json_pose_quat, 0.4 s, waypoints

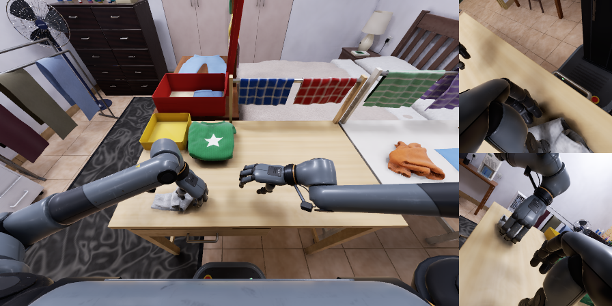R 391 -78 849, 10 35 -93, 30 89 36, 49, tips 17 14 124, 27 80 125, 6 80 125, -16 80 121. L 365 145 803, 2 32 -95, 24 92 31, 34, tips 17 -22 124, 26 -72 124, 6 -72 124, -15 -71 121. Base. Head 0 50. Camera 127 0 1350, 64 0 -77, 0 -100 0
{"right": {"position": [0.391, -0.078, 0.849], "rotation": [0.020, 0.156, 0.971, 0.182], "gripper": 0.049, "thumb": [0.017, 0.014, 0.124], "index": [0.027, 0.080, 0.125], "middle": [0.006, 0.080, 0.125], "ring": [-0.016, 0.080, 0.121]}, "left": {"position": [0.365, 0.145, 0.803], "rotation": [0.008, -0.119, -0.980, -0.161], "gripper": 0.034, "thumb": [0.017, -0.022, 0.124], "index": [0.026, -0.072, 0.124], "middle": [0.006, -0.072, 0.124], "ring": [-0.015, -0.071, 0.121]}, "base": [0.000, 0.000, 0.000], "head": [-0.001, 0.872]}

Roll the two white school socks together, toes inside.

{"right": {"position": [0.390, -0.078, 0.849], "rotation": [0.020, 0.157, 0.970, 0.182], "thumb": [0.016, 0.015, 0.124], "index": [0.026, 0.080, 0.125], "ring": [-0.015, 0.080, 0.121]}, "left": {"position": [0.366, 0.150, 0.802], "rotation": [0.003, -0.117, -0.975, -0.187], "gripper": 0.010, "thumb": [0.018, -0.042, 0.118], "index": [0.025, -0.061, 0.122], "middle": [0.006, -0.065, 0.123], "ring": [-0.015, -0.065, 0.121]}}
